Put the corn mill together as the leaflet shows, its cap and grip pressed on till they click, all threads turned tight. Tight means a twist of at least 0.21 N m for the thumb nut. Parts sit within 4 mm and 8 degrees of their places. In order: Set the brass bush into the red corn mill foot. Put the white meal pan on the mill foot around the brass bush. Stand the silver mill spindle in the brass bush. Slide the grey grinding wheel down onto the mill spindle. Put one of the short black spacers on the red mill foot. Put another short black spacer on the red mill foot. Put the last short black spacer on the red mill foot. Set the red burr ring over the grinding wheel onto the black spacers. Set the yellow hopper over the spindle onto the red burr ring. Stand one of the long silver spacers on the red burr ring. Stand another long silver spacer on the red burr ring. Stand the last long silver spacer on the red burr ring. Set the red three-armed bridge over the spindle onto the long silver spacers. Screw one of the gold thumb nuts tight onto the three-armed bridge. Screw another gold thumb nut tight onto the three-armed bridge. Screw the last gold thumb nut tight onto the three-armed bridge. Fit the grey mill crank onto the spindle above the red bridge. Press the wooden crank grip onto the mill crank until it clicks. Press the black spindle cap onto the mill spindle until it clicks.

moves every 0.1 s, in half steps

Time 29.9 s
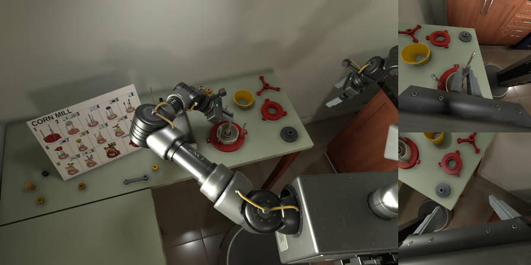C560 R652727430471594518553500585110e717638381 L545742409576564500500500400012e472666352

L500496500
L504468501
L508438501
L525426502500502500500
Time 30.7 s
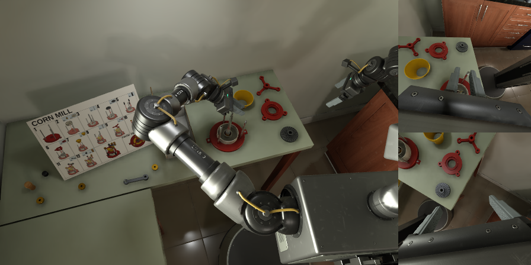C560 R651727430471594518553500585110e717638381 L554728409576565497496500400023e476659356

L598528510500512500507
L600540507500512500500
L600544509500514500504
L597546510502514498500
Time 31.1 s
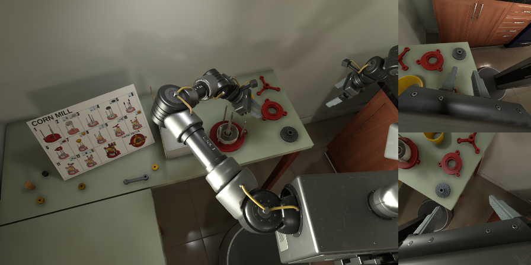C560 R651727430471594518553500585110e717638381 L576735411576565489487500401034e488663368

L594546508502512500504
L594548506500512500500
L592544508500512500504
L592546508500512500500
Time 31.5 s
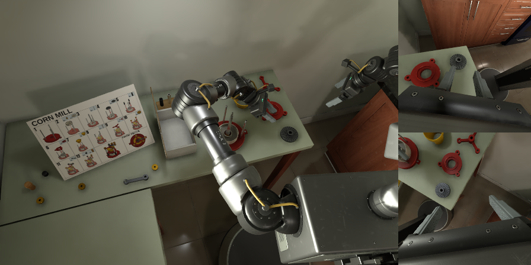C560 R651727430471594518553500585110e717638381 L594744413575564483478499402042e504670378

L586546507502510500500
L576550507500508500500
L561558505500508500503
L547572503500506500500
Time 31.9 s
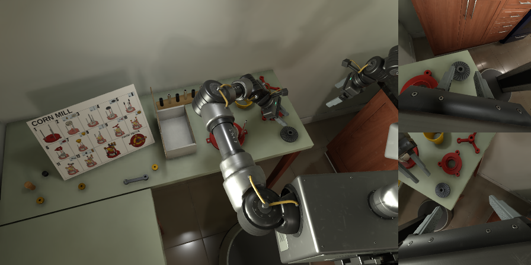C560 R652727430471594518553500585110e717638381 L609754414573564478472499404045e519677384

L535582501502504500500
L518582501
L508572501
L502544502500500500500
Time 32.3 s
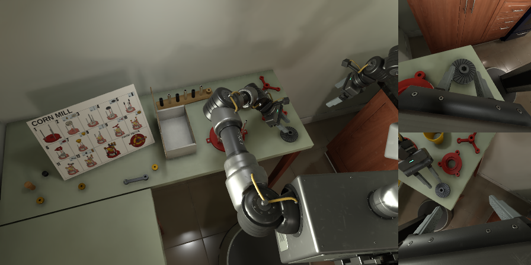C560 R652727430471594518553500585110e717638381 L614767414573564477469500405045e528688385

L500518500
hold
hold
hold
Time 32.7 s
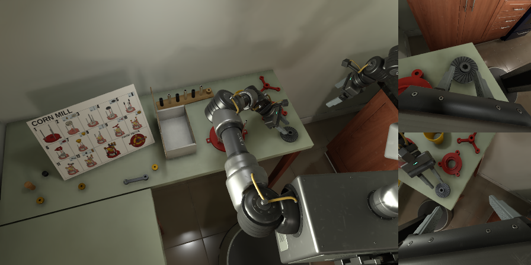C560 R652727430471594518553500585110e717638381 L614771414573564477469500405045e529690385

hold
hold
L510510497500496500500
L519520491500492500500
L528526488500490500500
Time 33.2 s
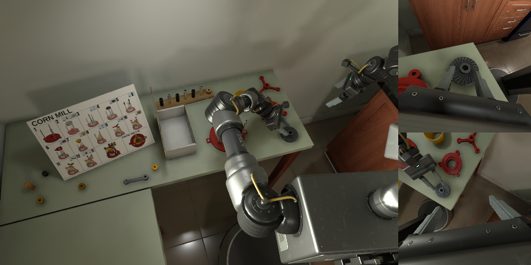C560 R652727430471594518553500585110e717638381 L616774413574564479472500404045e529691385

L529520490500492500500
L525516490500494500500
L519516493
hold
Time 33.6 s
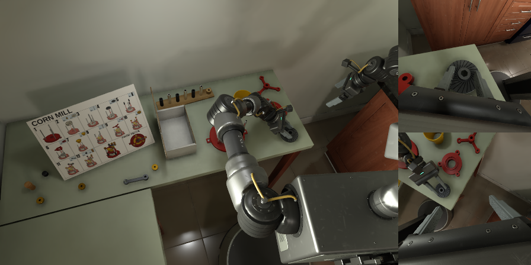C560 R652727430471594518553500585110e717638381 L620777412574564481476500403045e531695384

hold
hold
L500500498500500500472
hold
hold
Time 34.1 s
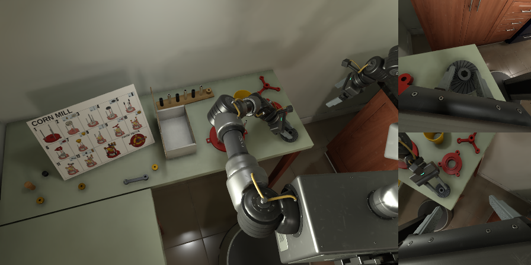C560 R652727430471594518553500585110e717638381 L621777412574564481476500403037e531695384

hold
hold
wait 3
L492472499
L482444499
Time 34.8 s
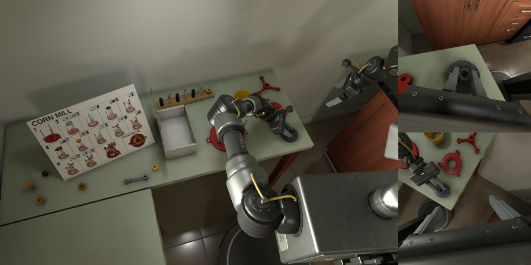C560 R652727430471594518553500585110e717638381 L621777412574564481476500403027e531695384

L468416501
L455408499
L439410497
L425414497
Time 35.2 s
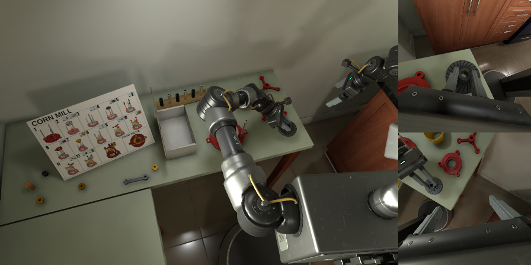C560 R652727430471594518552500585110e717638381 L614763412574565482476500403027e520682384

L416424494e423434475
L412428495
L412434495
L412434495
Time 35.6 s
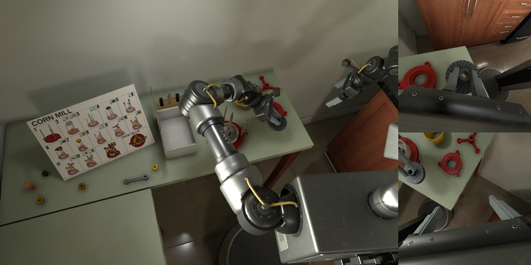C560 R651727430471594518552500585110e717638381 L598749411574565482476500403027e505671379

L412434495
L412436495
L412436495
L410436495
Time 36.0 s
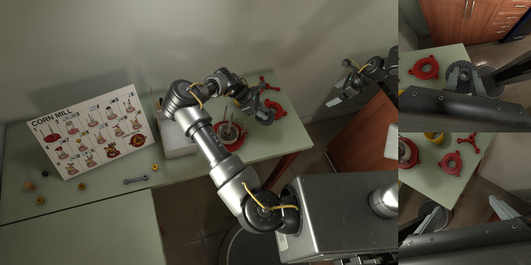C560 R651727430471594518553500585110e717638381 L579735410574565482476500403027e493662371

L404434494
L400436495
L398438495
L400442497
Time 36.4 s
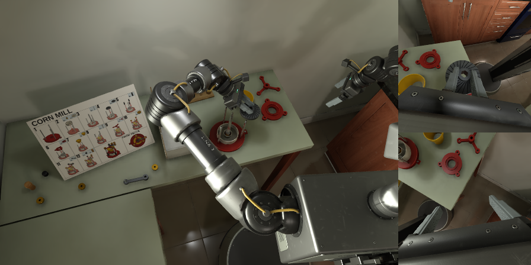C560 R651727430471594518553500585110e717638381 L563725409574565482476500403027e483654362

L414460495
L433480496
L455510499
L472530500
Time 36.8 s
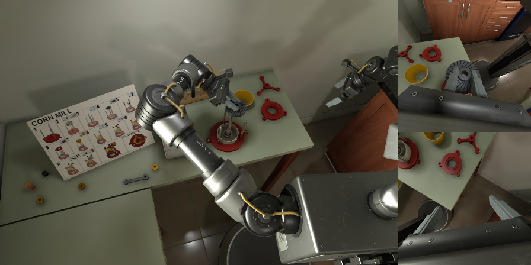C560 R651727430471594518553500585110e717638381 L547719408574565482476500403027e479650356

L486528500
hold
L500500498
hold
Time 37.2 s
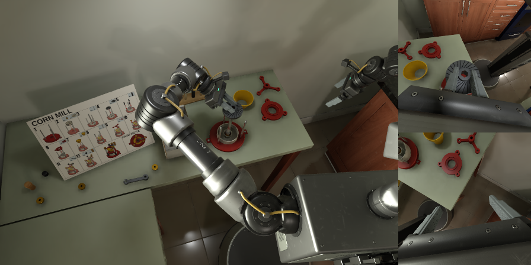C560 R651727430471594518553500585110e717638381 L545723409574565481476500403027e479652357

hold
hold
hold
L500504500
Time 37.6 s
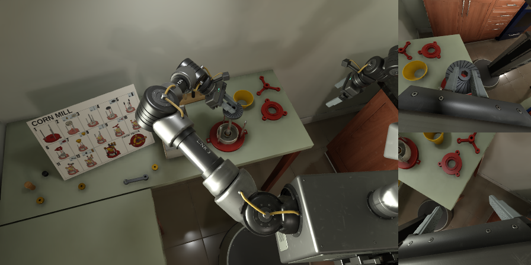C560 R651727430471594518553500585110e717638381 L545723408574565481476500403027e479652357

L500510500
L502510498
L500506500
L500502500
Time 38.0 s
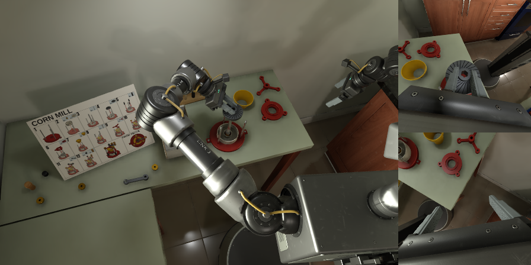C560 R651727430471594518553500585110e717638381 L545725408574565481476500403027e479653357

L500502500
L502504498
L500506498
L500504500
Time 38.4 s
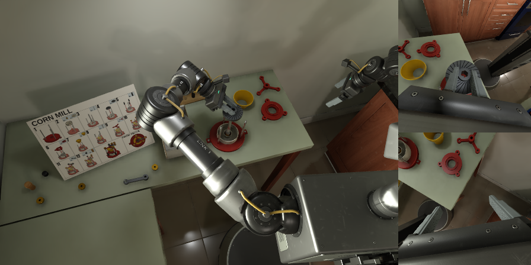C560 R651727430471594518553500585110e717638381 L545727408574565481476500403027e479654358

L500502500
hold
hold
hold
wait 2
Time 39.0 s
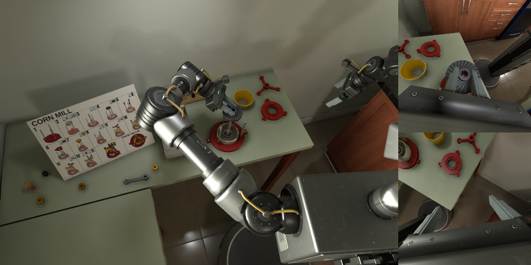C560 R651727430471594518553500585110e717638381 L545727408574565481476500403027e479654358

L500516498
L500534498
L500540498
L498532500
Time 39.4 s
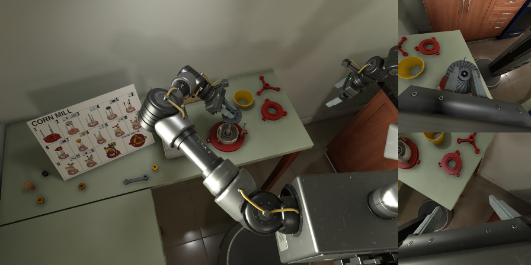C560 R651727430471594518553500585110e717638381 L545733408574564481476500403027e480657359

L500534500
L500540500
L502546498
L500544500
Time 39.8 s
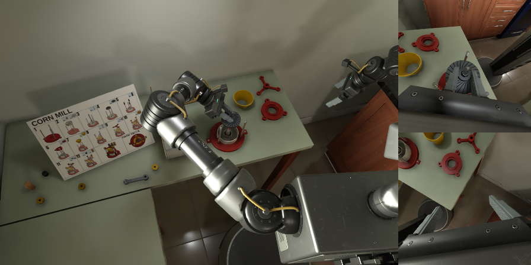C560 R652727430471594518553500585110e717638381 L545740408574565481476500403027e481662361

L500544498
L500544500
L500544498
L500542500
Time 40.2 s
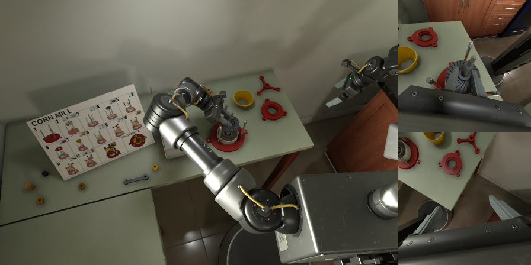C560 R651727430471594518553500585110e717638381 L545750408574564481476500403027e482667363

L500542500
L498540500
L500536498
L500528498
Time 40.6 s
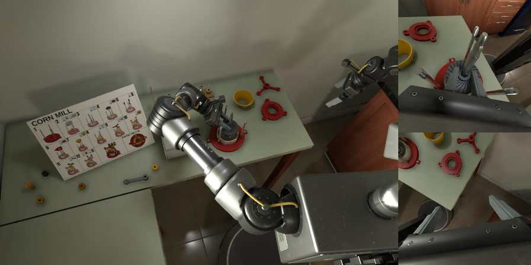C560 R651727430471594518553500585110e717638381 L545758409574564481476500403027e483672364

L502532498
L500536498
L500528500
hold
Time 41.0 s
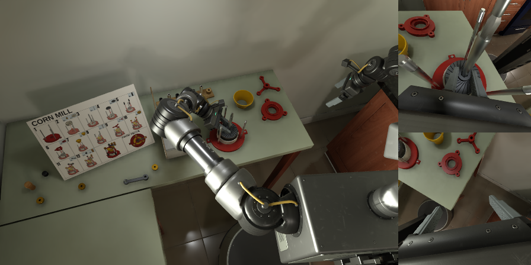C560 R651727430471594518553500585110e717638381 L545764409574564481476500403027e485677366

L500500500
hold
hold
L500500500500500500510
L498496500500500500509
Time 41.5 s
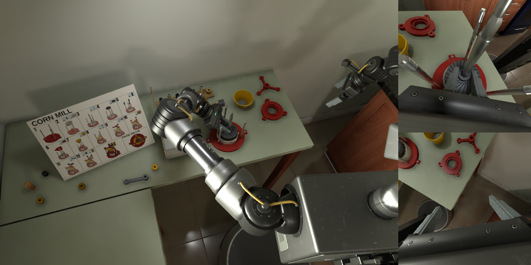C560 R651727430471594518553500585110e717638381 L545764409574564481476500403027e485677366

L486478504500498500500
L473456510500492500500
L461436522500478500500
L454428531500464500500
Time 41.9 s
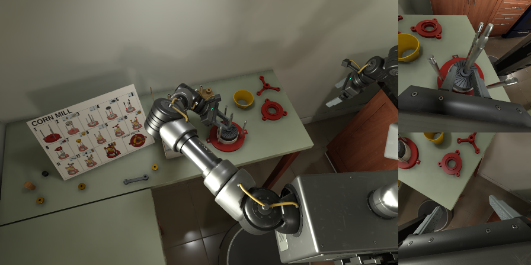C560 R652727430471594518552500585110e717638381 L540756411575565488485500401036e481673362

L446428543500450500500
L439434552500438500500
L434444560500424500500
L435456564500416500500
